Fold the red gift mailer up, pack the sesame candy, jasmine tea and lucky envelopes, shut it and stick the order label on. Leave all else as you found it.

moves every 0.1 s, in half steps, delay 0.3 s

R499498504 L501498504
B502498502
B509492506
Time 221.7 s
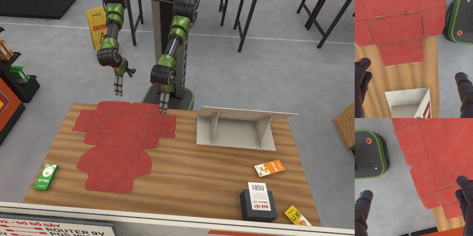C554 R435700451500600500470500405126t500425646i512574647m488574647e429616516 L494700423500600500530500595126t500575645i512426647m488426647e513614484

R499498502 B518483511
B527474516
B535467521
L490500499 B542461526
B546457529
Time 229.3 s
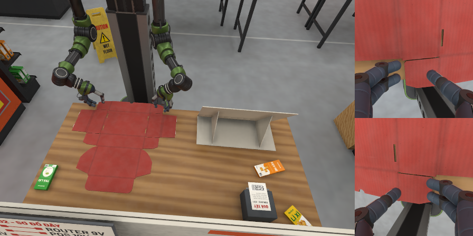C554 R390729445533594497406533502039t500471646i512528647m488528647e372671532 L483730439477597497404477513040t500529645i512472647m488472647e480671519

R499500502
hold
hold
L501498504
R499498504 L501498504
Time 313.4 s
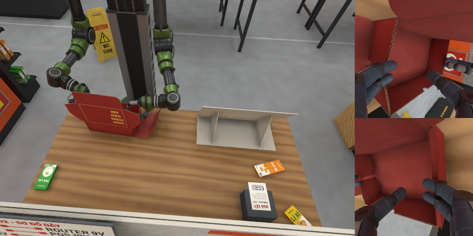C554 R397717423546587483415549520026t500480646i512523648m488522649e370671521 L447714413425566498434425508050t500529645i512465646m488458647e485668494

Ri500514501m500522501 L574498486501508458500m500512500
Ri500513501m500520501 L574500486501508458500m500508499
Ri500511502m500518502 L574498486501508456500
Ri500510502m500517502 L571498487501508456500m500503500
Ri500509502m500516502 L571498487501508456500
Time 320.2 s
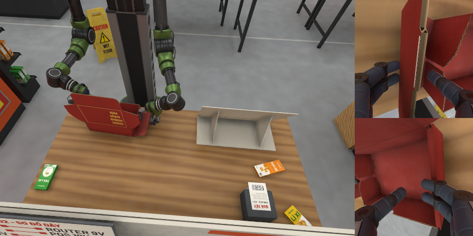C554 R396718423546587483415549520023t500480646i512520647m488519647e370671521 L465726412462592506409461515041t500529645i512471647m488471647e486666489

Ri500509502 L487490502499500496500
Ri500508502m500523504 Li500503500m500503500
Li500503499
Lm500503500
Ri500507502m500522504 Li500503499
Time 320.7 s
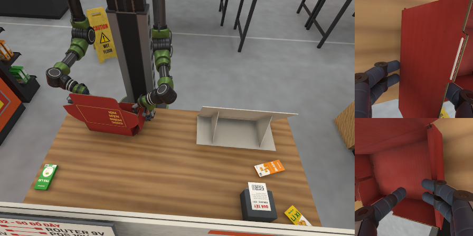C554 R396718423546587483415549520023t500480646i512520647m488520647e370671521 L459721413469595505406469516041t500529645i512471647m488471646e483668492

hold
Rm500522503 L506500495t500496500i500501500m500501500
Ri500507502m500522503 L535502488501500504500t500494499i500505499m500505499
L567502481502500507500t500485495i500512497m500512497
Ri500506502 L584490479t500479492i500518495m500518495
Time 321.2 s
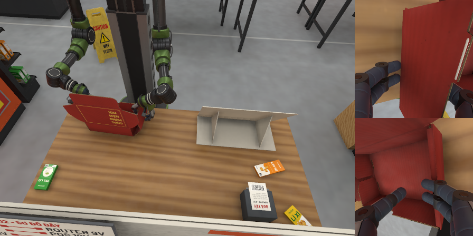C554 R396718423546587483415549520023t500480646i512520647m488520647e370671521 L459721413469595505406469516039t500529645i512472646m488472646e483668492

Rm500521504 L584474481501500503500t500485494i500513496m500513496
L563446487499500491500t500511505i500494503m500494503
Rm500522504 L544434493496498486500m500489504
L537448495490490491500t500514505
Ri500508502 L540478498483482501500
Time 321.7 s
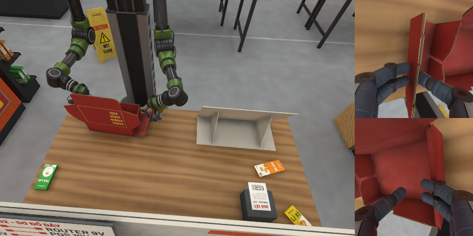C554 R396718423546587483415549520022t500480646i512519647m488518647e370671521 L472718409466594505407466516004t500508639i512487642m488487642e487666488

L545500498478476510500
Rm500524504 L549510499477472514500i500499500
L545514498475470513500
L540520500475470513500
L535530503475470513500
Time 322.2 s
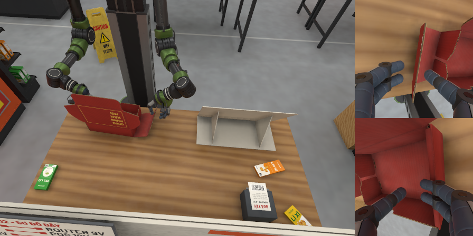C554 R396718423546587483415549520021t500480646i512518647m488518647e370671521 L482712408467594491406468509031t500525645i512477647m488476647e489667493

L532534504477472512500
Rm500525504 L522528503483480507500
Ri500509501m500525503
hold
hold
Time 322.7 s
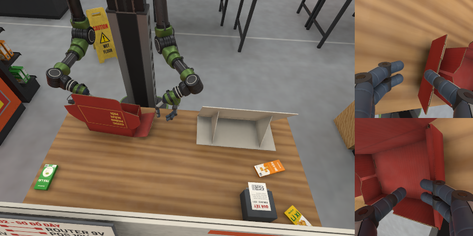C554 R396718423546587483415549520021t500480646i512518647m488518647e370671521 L489716408463588471408460497032t500525645i512476647m488476647e488669501

Ri500509502m500526504
hold
L494516500501500504500
L485540500498502512500
L483562501498504514500
Ri500510503 L485572501
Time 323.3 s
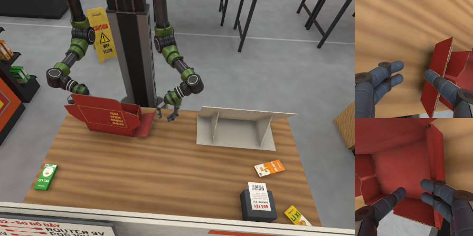C554 R396718423546587483415549520022t500480646i512519646m488518646e370671521 L490718408463587468409459495032t500525645i512476647m488476647e488670503

Rm500527504 L478560503
L465538506
L453516508
L449502509
L447492508499500502500
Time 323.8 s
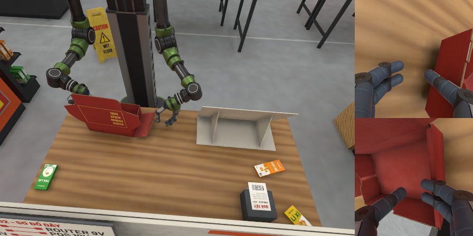C554 R396718423546587483415549520022t500480646i512519646m488519646e370671521 L486729409457584467411454497032t500525645i512476647m488476647e488669502

L445484508500502506500
Rm500527504 L448476506498502512500
L449470507498504514500
L451470508496504518500
L451472508496506518500t500503501
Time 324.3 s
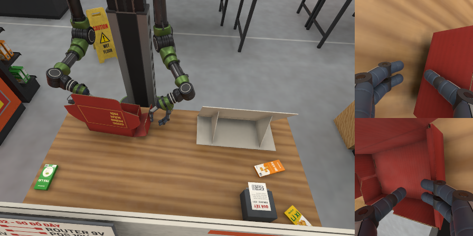C554 R396718423546587483415549520022t500480646i512519647m488518646e370671521 L477728410456583467412452498031t500524645i512476647m488476647e485670506

L449478507496508518500
L448482504498512518500
Ri500509502 L448486504498516518500t500503501
L447490502498522518500t500503501
L447494502498524514500t500503501
